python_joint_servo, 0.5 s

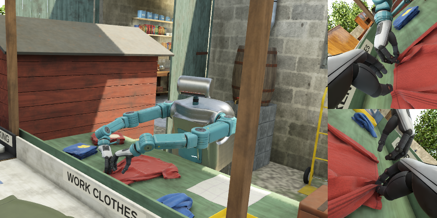R joints 96 12 -82 38 116 -50 -52, 729 -51 25, 10 18 -98, 45 87 21, 0, tips 16 44 122, 23 55 125, 4 53 124. L joints 102 14 -87 41 119 -50 -47, 728 48 69, 10 -18 -98, -46 86 -21, 28, tips 15 -25 124, 21 -69 126, 4 -69 125. Torso joints 167. Base. Camera 1670 1305 718, -68 -70 -20, -72 69 6
right.servo_j([1.673, 0.212, -1.432, 0.656, 2.026, -0.871, -0.909])
right.gripper.move(0.000)
right.move_thumb(0.016, 0.044, 0.122)
right.move_index(0.023, 0.055, 0.125)
right.move_middle(0.004, 0.053, 0.124)
left.servo_j([1.774, 0.238, -1.510, 0.721, 2.073, -0.881, -0.816])
left.gripper.move(0.028)
left.move_thumb(0.015, -0.025, 0.124)
left.move_index(0.021, -0.069, 0.126)
left.move_middle(0.004, -0.069, 0.125)
torso.move(0.167)
base.move(0.000, 0.000, 0.000)

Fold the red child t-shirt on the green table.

right.servo_j([1.679, 0.195, -1.431, 0.638, 2.024, -0.874, -0.908])
right.gripper.move(0.017)
right.move_thumb(0.015, 0.032, 0.125)
right.move_index(0.021, 0.061, 0.126)
right.move_middle(0.004, 0.061, 0.126)
left.servo_j([1.852, 0.279, -1.560, 0.742, 2.132, -0.987, -0.840])
left.gripper.move(0.031)
left.move_thumb(0.015, -0.024, 0.124)
left.move_index(0.021, -0.070, 0.126)
left.move_middle(0.004, -0.070, 0.125)
